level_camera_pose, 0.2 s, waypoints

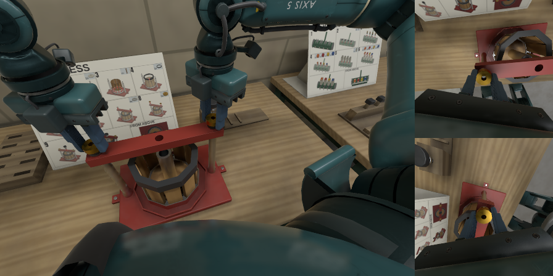R 13 258 296, 0 100 0, 72 0 -69, 32. L -225 256 218, 0 100 0, 100 0 -1, 31. Base. Head -28 47. Camera 486, 0 74 68, 100 0 0
R503565324500600500572500431032 L444564305500600500600500499031 B500500500 E500500

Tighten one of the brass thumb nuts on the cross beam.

R503564324500600500533500405019 L444564305500600499588500453019
